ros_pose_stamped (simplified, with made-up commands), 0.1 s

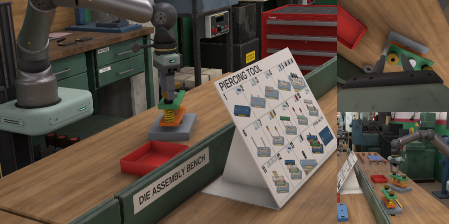R 632 -52 134, 0 0 -100, -78 63 0, 44. Base. Camera 1499 -1366 552, -53 80 -29, 84 54 -5
pose: {position: {x: 0.6315, y: -0.0520, z: 0.1340}, orientation: {x: 0.432, y: -0.902, z: -0.002, w: 0.001}}
gripper: {position: 0.0444}
base: {forward: 0.0000, left: 0.0000, turn_left: 0.000}

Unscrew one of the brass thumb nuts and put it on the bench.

pose: {position: {x: 0.6316, y: -0.0522, z: 0.1341}, orientation: {x: 0.382, y: -0.924, z: -0.002, w: 0.000}}
gripper: {position: 0.0243}
